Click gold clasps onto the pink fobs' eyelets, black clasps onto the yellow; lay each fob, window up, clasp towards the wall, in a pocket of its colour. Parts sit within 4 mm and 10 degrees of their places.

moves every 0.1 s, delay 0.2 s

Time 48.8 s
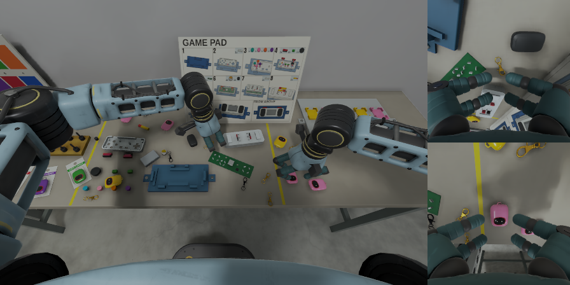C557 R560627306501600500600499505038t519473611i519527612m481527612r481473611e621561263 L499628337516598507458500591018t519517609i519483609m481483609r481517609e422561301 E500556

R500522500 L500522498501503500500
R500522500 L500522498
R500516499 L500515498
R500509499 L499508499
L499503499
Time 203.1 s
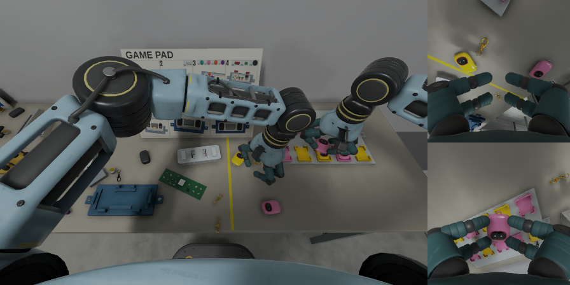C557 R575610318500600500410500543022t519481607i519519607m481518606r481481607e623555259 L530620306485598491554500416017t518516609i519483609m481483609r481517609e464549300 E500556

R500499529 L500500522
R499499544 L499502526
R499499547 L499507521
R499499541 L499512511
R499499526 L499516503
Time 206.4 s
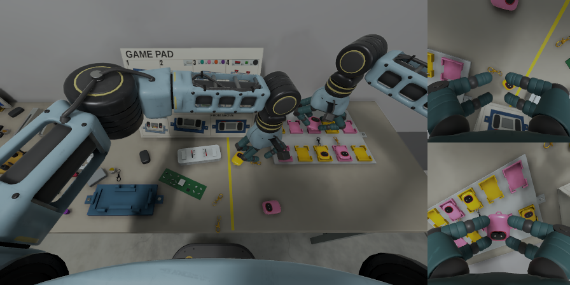C557 R575609338500600500410500543022t519481607i519519607m481518606r481481607e616557273 L533618316502600494401501486017t518516609i519483609m481483609r481517609e458551302 E500556

L501500500505560492500
L501500500506560492500
L502500500507561493500
L502500500508561493500
L502502500508560493500e495502501
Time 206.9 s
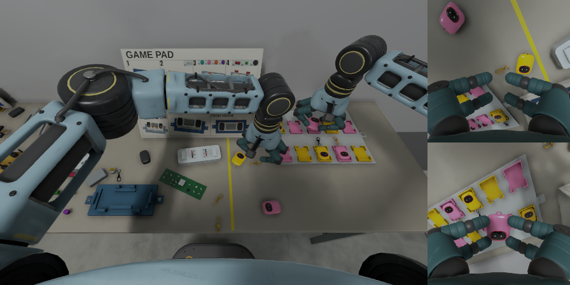C557 R575610338500600500410500543022t519481607i519519607m481518606r481481607e616556273 L534619317508600496422509562017t518516609i519483609m481483609r481517609e455554303 E500556

L501506500509556493500
L501514500508546495500
L500520500506534496500
L500520499503520498500
Rt500508496i500484487 L499515499
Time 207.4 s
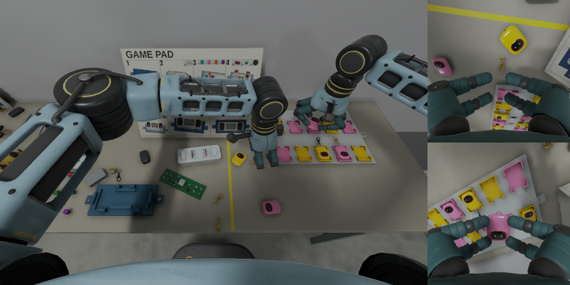C557 R575610338500600500410500543022t519481607i519519607m481518606r481481607e616556273 L535621317515599498495503600017t518517609i519483609m481483609r481517609e452555303 E500556

L499508499501503499500
L499503499
hold
hold
hold
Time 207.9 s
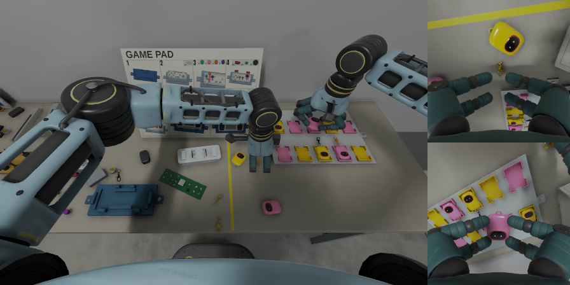C557 R575610338500600500410500543022t519480608i519519607m481518606r481481607e616556273 L536627317517598498513500599017t518516609i519483609m481483609r481517609e452559303 E500556

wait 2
L499501498500499499500
L499503496500498497500
L498508493500496493500
L498512490500494490500
L498516489499494490500
L499518491499495492500
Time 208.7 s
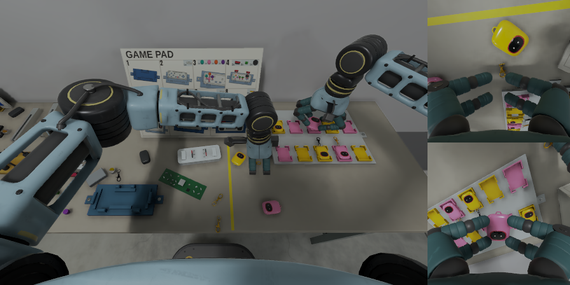C557 R575610338500600500410500543022t519480608i519519607m481518606r481481607e616556273 L536628316522598498510499600017t518516609i519483609m481483609r481517609e450560303 E500556

L499516494499497495500
L499513497
hold
hold
L498502499
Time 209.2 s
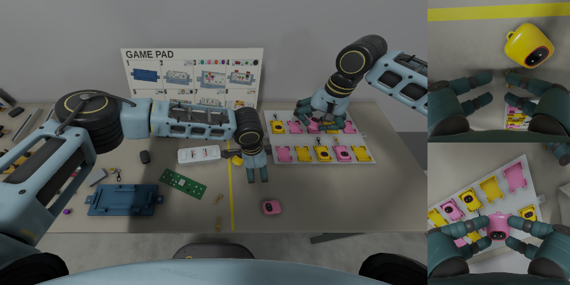C557 R575610338500600500410500543022t519480608i519519607m481518606r481481607e616556273 L536635313531595499504500600017t518516609i519484609m481483609r481517609e445565303 E500556

L497502499
hold
L496501499
L497499499
L497495499
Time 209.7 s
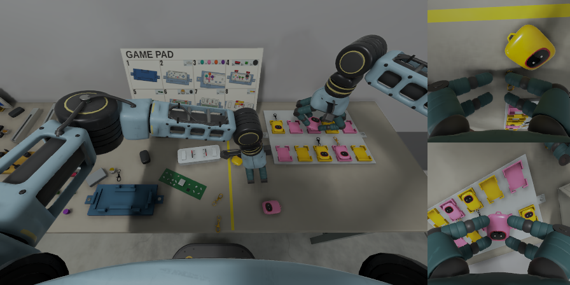C557 R575610338500600500410500543022t519480608i519519607m481518606r481481607e616556273 L535635314530595499504500600016t518516608i519484608m481483609r481517609e445565303 E500556

L498483500500499500500
L499471501500498501500e501483503
L500468506500494506500
L501472510500491510500
L501486511500489511500
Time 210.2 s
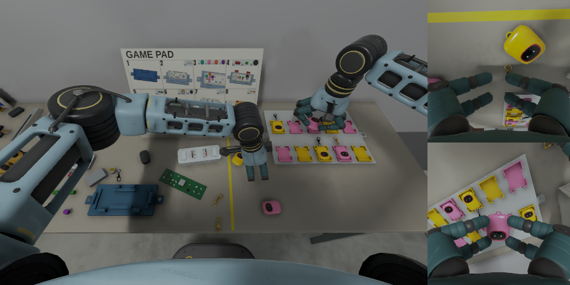C557 R575610338500600500410500543022t519480608i519519607m481518606r481481607e616556273 L535628314528596500501500600017t518517609i519484609m481483609r481517609e445561303 E500556

L501500509500491509500
L500506505
L499506502
L499503500500499501500
hold
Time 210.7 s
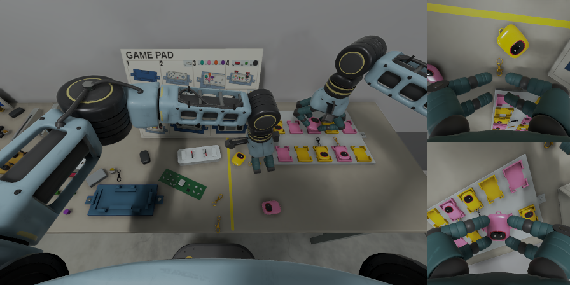C557 R575610338500600500410500543022t519480608i519519607m481518606r481481607e616556273 L535627318517598502490500600017t518517609i519483609m481483609r481517609e451559303 E500556

hold
hold
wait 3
L499501499500503500500
L500504498500506500500
L501510497500512499500
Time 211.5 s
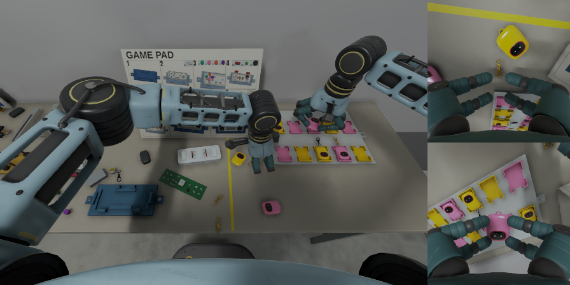C557 R575610338500600500410500543022t519480608i519519607m481518606r481481607e616556273 L535627318517599502490500600017t518517609i519483609m481483609r481517609e452559303 E500556

L502515497501516499500
L501520497501515499500
Rm500487492r500515489 L500521497500511500500
L500517498500506500500
L500512498
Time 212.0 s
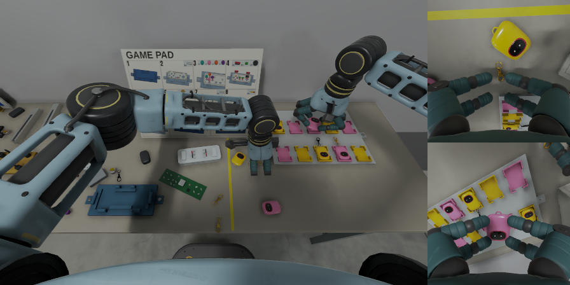C557 R575610338500600500410500543022t519480608i519519607m481518606r481481607e616556273 L536632317517598499506500600017t518517609i519483609m481483609r481517609e453562302 E500556

L499506499
hold
hold
Lt500496501i500504501m500505500r500495500
hold
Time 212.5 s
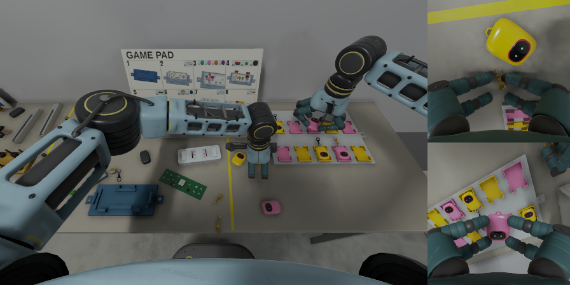C556 R575610338500600500410500543022t519480608i519519607m481518606r481481607e616556273 L536637317517599498512500599016t518516609i519484608m481483609r481517609e454564302 E500556

Lt500496501i500504501m500505500r500495500
Lt500496501i500504501m500505500r500495500
Lt500495501i500504501m500505500r500495500
Li500504501m500505500r500495500
Lt500495500i500504501m500505500r500495500
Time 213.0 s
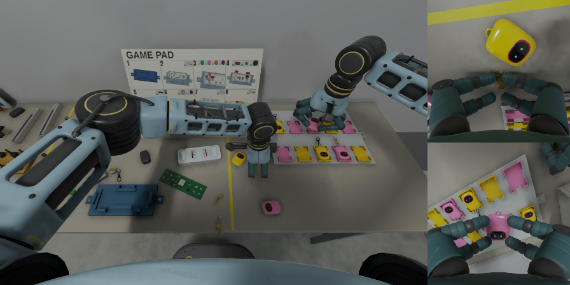C557 R575610338500600500410500543022t519480608i519519607m481518606r481481607e616556273 L536637317517599498512500599005t518510609i519489608m481489609r481511609e454564302 E500556

Lt501501500i500504501m500505500r500496500
Lt501500499i500500501m500501499r500499499
Lt500498498i500502498m500502497r500498497
Lm500502497r500497497
hold
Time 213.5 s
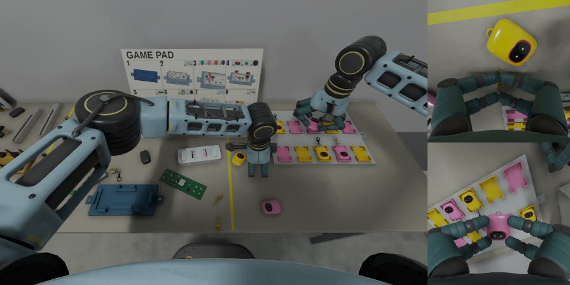C556 R575610338500600500410500543022t519480608i519519607m481518606r481481607e616556273 L536637317517599498512500599000t519507608i519493608m481493610r481507610e454564302 E500556

hold
Lt500499500
hold
hold
hold
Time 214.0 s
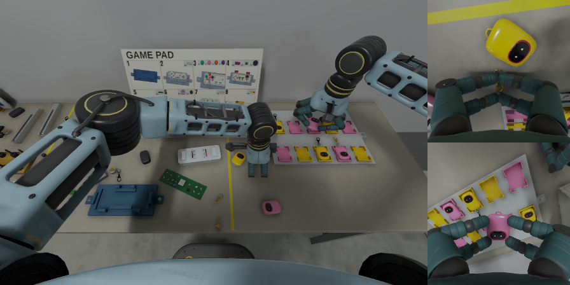C557 R575610338500600500410500543022t519480608i519519607m481518606r481481607e616556273 L536637317517599498512500599000t518507608i519492608m481493609r481506608e454565302 E500556

hold
R496499498500503501500 L499497499
R492499495499508502500 L499492499
R481499490497519505500 L498479499500499499500e495488503
R471499484494531509500 L496465499500496499500e493479505
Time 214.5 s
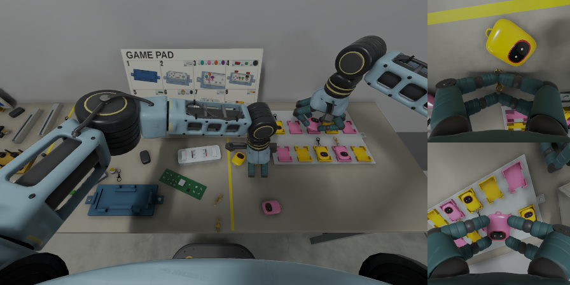C557 R575610337499600500410499544022t519480608i519519607m481518606r481481607e616556273 L536636317517599498512500599000t518507608i519492608m481493609r481506608e454564302 E500556

R461500479490541511500 L489453500499487497500
R456500476486547512500 L480449500498476494500
R453499475483550512500 L469454501496464491500
R452499475481551511500 L461465502494455488500
R451500474479551510500 L457479502491450485500
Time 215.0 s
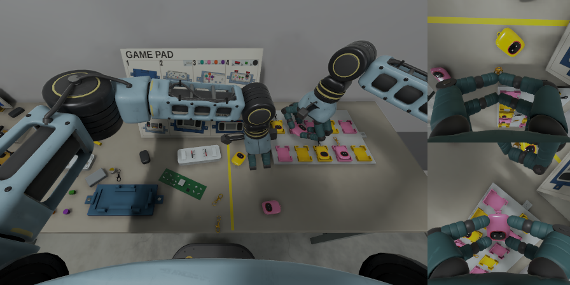C557 R561610330484598492445498583022t519480608i519519607m481517606r481481607e616558273 L532620317522598501494501600000t518507608i519492608m481493609r481506608e447556304 E500556

R451500474476550509500 L456489502489448484500
R452500474474548508500 L455496501486448482500e435509482
R452500474471547507500 L455499502484449481500e436511476
R452500474469546506500 L455501501482450480500e440512471
R452500474467545505500 L455501501480451480500
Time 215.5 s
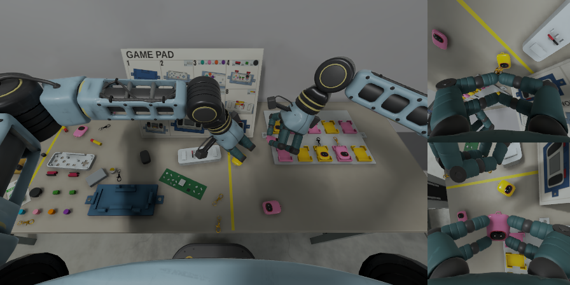C557 R540610319461590481513526596022t519480608i519519607m481517606r481481607e615561274 L515613319540591510431523569000t518507608i519492608m481493609r481506608e420556301 E500556

R453500475466542504500e494508506 L455501502479452479500
R455501476466539503500 L456501502477454478500
R462502480471531502500 L458501502476456477500
R469503485479522502500 L463501503475459477500
R471503491488512501500 L478501505479466480500
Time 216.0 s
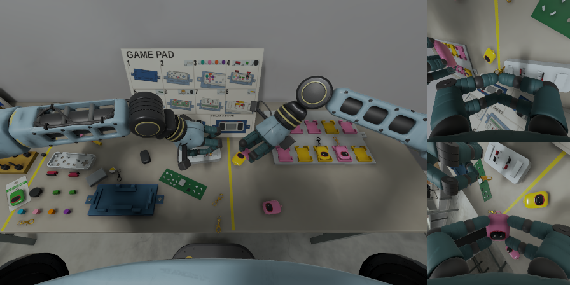C557 R520610309441576472559564549022t519480608i519519607m481517606r481481607e613564276 L497613320557580519419558498000t518507608i519492608m481493609r481506608e396561286 E500556

R470502494494506501500 L495502507484475484500
R468501497 L512502507490486491500
R469501498 L522502506495493495500
R476500498 L523500501
R485499498 L517498496
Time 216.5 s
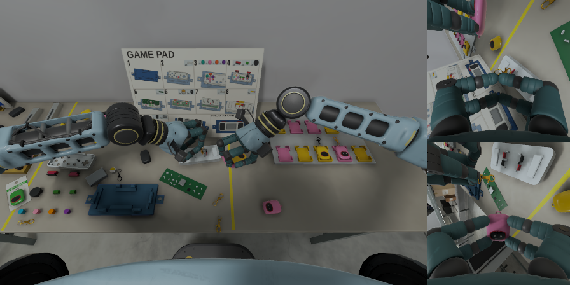C556 R507611306436571470564571529022t519480608i519519607m481517606r481481607e608568281 L492613323566571525445568452000t518507608i519492608m481493609r481506608e387565275 E500556

R493499498 L510497494
L505497494
hold
hold
hold
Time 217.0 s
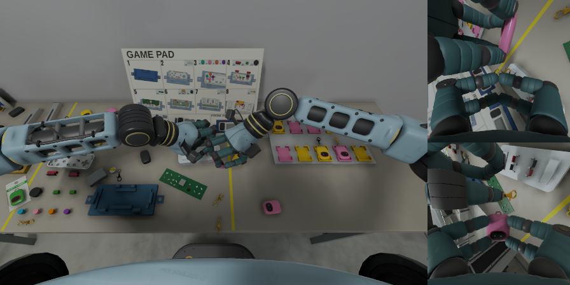C557 R502611306436571470564571529022t519480608i519519607m481517606r481481607e604569285 L498613322567570525446569451000t518507608i519492608m481493609r481506608e391567279 E500556

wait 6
R501500499 L501500499
hold
hold
hold
L500499498501499501500
L500498498503497502500
L499498497506494503500
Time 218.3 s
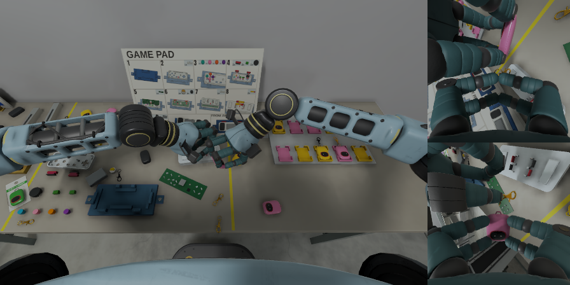C557 R502611306436571470564571529022t519480608i519519607m481517606r481481607e604569285 L498613322567570525446569451000t518507608i519492608m481493609r481506608e391567279 E500556

L499497496508492504500
L500497494507493503500e500501500
L502497493
L502498493
L502499493
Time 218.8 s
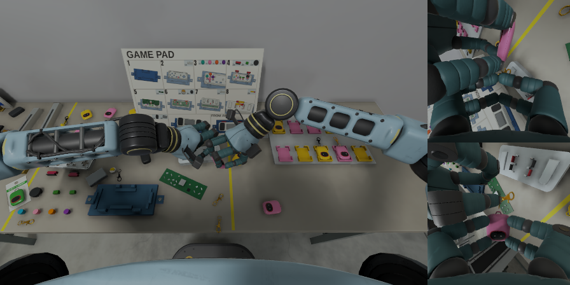C557 R502611306436571470564571529022t519480608i519519607m481517606r481481607e604569285 L498612321561570536447571453000t518507608i519492608m481493609r481506608e391568279 E500556

L501499495500499500500
hold
L502499497
hold
hold
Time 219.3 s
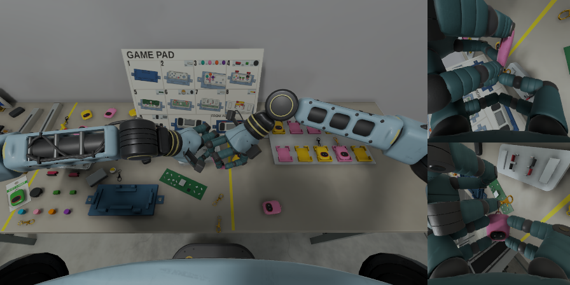C557 R502611305436571470564571529022t519480608i519519607m481517606r481481607e604569284 L498612320560570538448571452000t518507608i519492608m481493609r481506608e391568279 E500556

hold
Lt500497498i500505497m500505497r500496497
L501499497501500501500t500496497i500507496m500507495r500493495
L501498497503500501500i500507495
L502498497504499502500t500496497
L503498496504499502500
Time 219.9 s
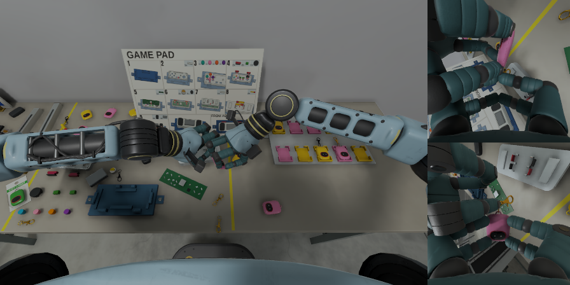C557 R502611305436571470564571529022t519480608i519519607m481517606r481481607e604569284 L498612320560570538448571452000t518506608i519492608m481494608r481506608e391568279 E500556

L503498495503499501500
L503498494
hold
hold
L503499495
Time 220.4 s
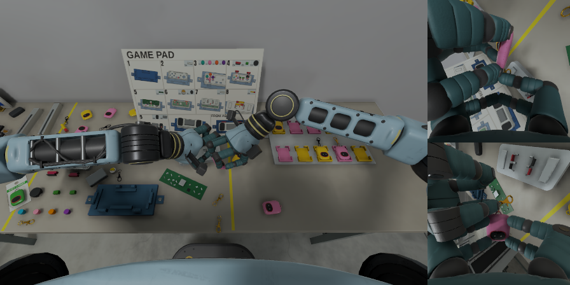C557 R502611305436571470564571529022t519480608i519519607m481517606r481481607e604569284 L498611319558569543447572455000t518507608i519492609m481494608r481505608e392569280 E500556

hold
hold
L503499495
L503499494
L504499494
L504498493
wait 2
L504499494
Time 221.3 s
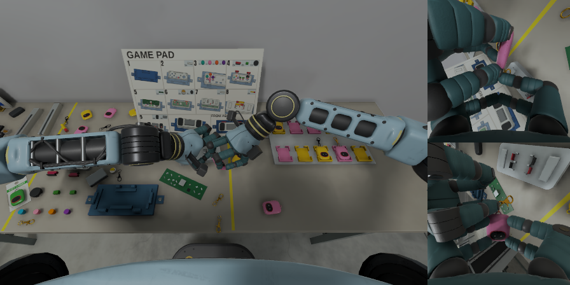C557 R502611305436571470564571529022t519480608i519519607m481517606r481482607e604569284 L498611319558569543447572455000t518507608i519492609m481494608r481505608e392569280 E500556

hold
hold
hold
hold
hold
